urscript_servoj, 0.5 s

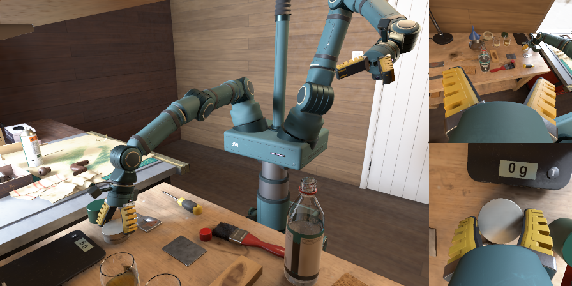R joints -15 88 -42 30 32 47 162, 817 -63 32, 38 10 -92, 26 -97 0, 67. L joints 44 -24 -8 130 58 54 71, 347 398 415, 84 -27 -46, -31 -95 1, 87. Torso joints 178. Camera 1125 589 504, -71 -62 -33, -65 76 -4
servoj([-0.2636, 1.5418, -0.7373, 0.5312, 0.5539, 0.8138, 2.8330]) # right
rq_move(58) # right
servoj([0.7687, -0.4224, -0.1443, 2.2655, 1.0167, 0.9469, 1.2376]) # left
rq_move(1) # left
set_torso([0.178])

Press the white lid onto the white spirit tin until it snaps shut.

servoj([-0.2413, 1.5778, -0.7418, 0.4755, 0.5497, 0.8259, 2.8497]) # right
rq_move(88) # right
servoj([0.7677, -0.4183, -0.1405, 2.2634, 1.0178, 0.9426, 1.2394]) # left
